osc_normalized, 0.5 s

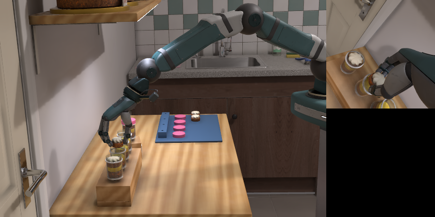R 790 -104 163, 0 0 -100, 99 -16 0, 30, tips 16 23 125, 21 68 126, 4 68 125. Base. Camera 1238 1236 643, -40 -88 -26, -91 42 -3

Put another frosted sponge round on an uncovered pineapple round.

[0.001, 0.001, -0.040, 0.000, 0.000, 0.000, 0.22, 0.000, -0.045, 0.003, 0.000, 0.036, 0.003, 0.000, 0.030, 0.006, 0.000, 0.000, 0.000]
